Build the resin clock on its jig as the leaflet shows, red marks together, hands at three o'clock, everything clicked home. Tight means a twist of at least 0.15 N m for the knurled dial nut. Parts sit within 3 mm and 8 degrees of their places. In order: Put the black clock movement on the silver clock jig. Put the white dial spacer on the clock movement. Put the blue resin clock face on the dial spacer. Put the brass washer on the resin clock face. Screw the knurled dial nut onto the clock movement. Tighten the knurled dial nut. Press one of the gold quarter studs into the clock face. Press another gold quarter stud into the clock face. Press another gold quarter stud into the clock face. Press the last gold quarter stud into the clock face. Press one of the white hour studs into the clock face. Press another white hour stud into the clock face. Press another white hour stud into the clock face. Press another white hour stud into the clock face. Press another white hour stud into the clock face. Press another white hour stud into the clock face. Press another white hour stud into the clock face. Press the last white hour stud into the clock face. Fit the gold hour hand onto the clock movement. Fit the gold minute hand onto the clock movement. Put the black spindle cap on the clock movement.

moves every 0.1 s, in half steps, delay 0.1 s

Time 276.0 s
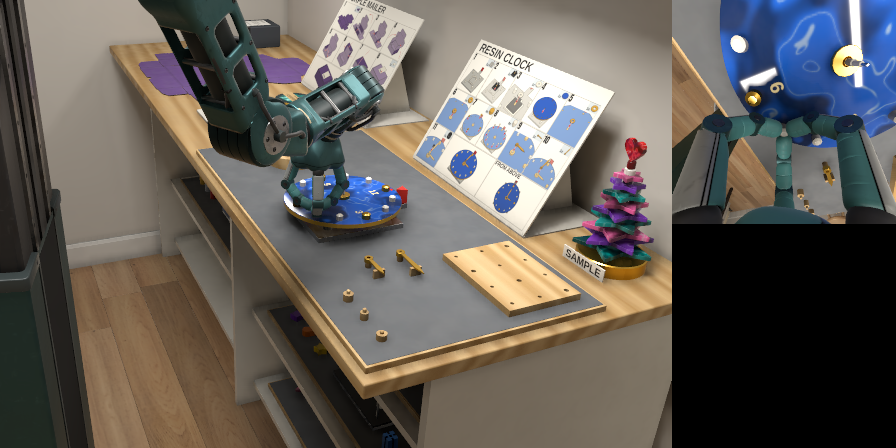C527 R497639549500600500590500457007t500488636i510506636m490506636e475579487

R498502496
hold
R503500497
R504500498
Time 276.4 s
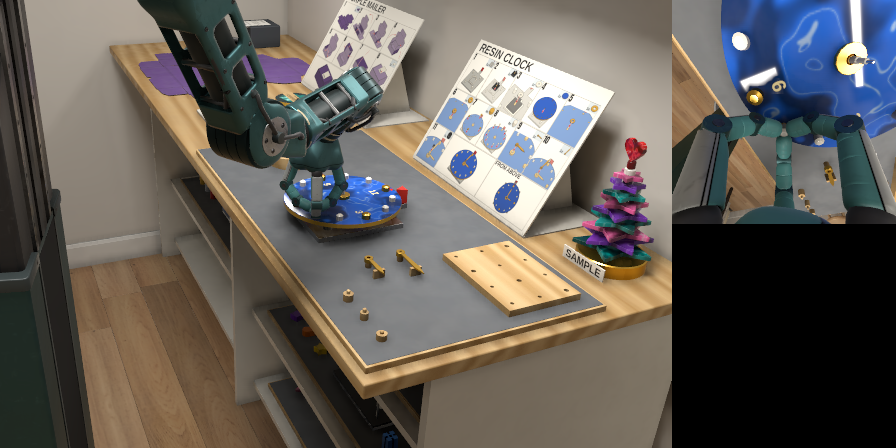C527 R497639549500600500590500457007t500488636i510506636m490506636e475579487

R504500501
hold
R503500503
hold
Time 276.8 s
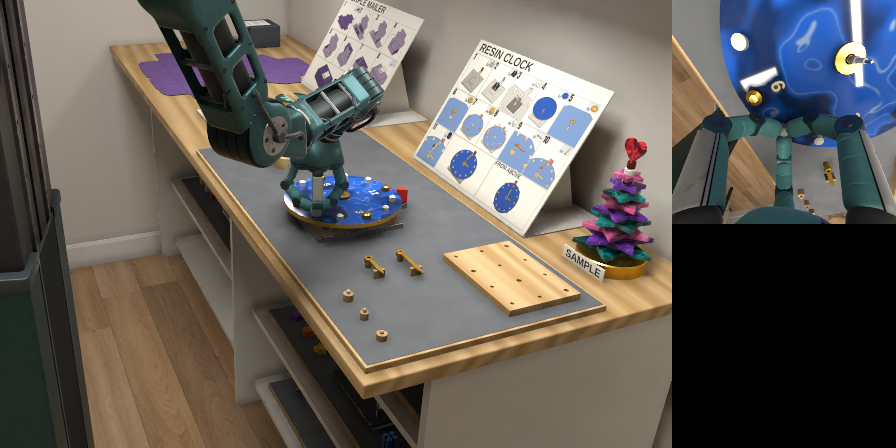C527 R497639549500600500590500457007t500488636i510506636m490506636e475579487

R502500501
R500502503
hold
R502502501
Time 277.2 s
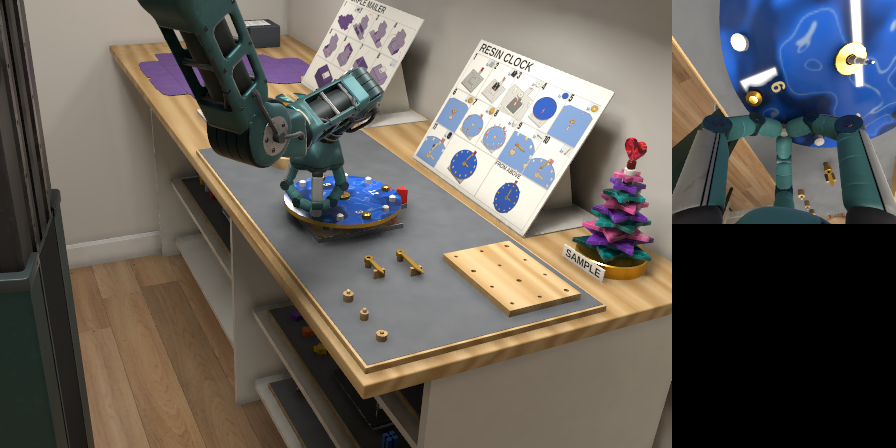C527 R497640549500600500590500457007t500488636i510506636m490506636e475579487

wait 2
R503506503
R503510503
R505512504
R505516504
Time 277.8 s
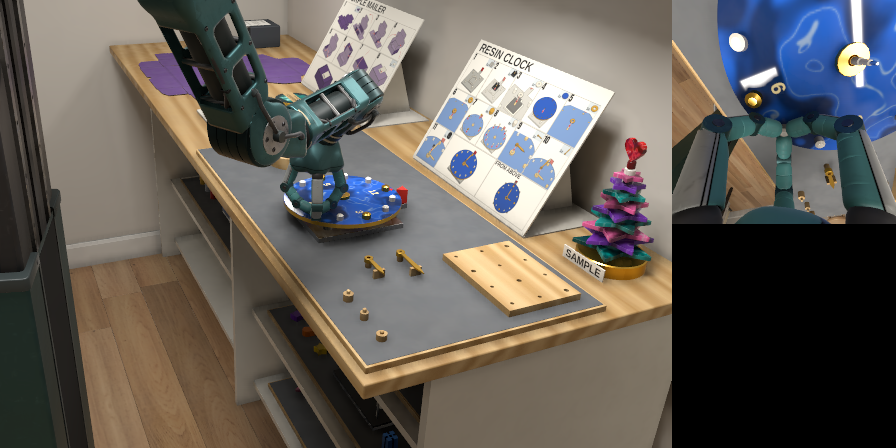C527 R497641549500600500590500457007t500488635i510506636m490506636e476579488

R506520505
R506522505
R506520508t500510493i486492489
R506518505
